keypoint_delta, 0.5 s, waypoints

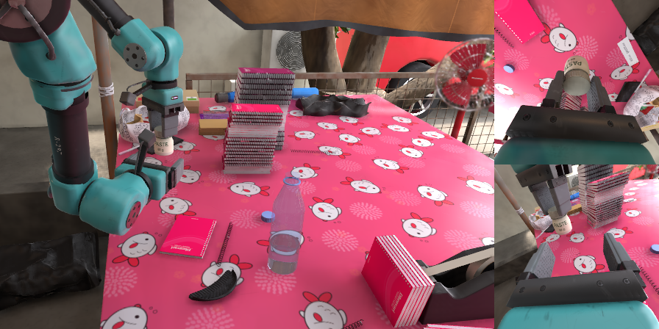R -169 390 777, 22 3 97, 97 4 -23, 82. L -181 355 903, 0 100 0, -71 0 71, 41. Camera 550, 2 44 90, 100 -5 0

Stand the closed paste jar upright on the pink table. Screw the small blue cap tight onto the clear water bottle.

R594507408526505506537510472 L533541525495501448510500551
